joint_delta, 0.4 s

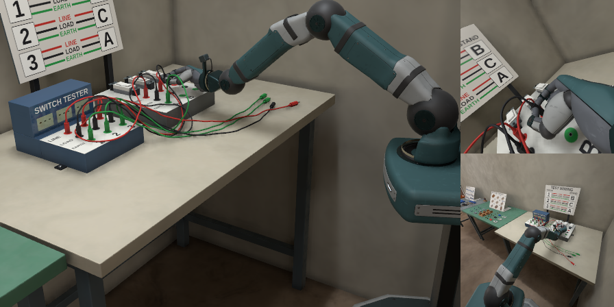R joints 29 52 81 -33 82, 783 -363 99, 97 14 -21, 15 -99 0, 0, tips 18 35 106, 18 56 108, 7 44 63. Torso joints 477. Base. Camera 374 1338 667, 11 -90 -43, -99 -12 -1

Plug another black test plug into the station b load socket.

R501511499485506499t502516491i504483488m500500500 B500500500
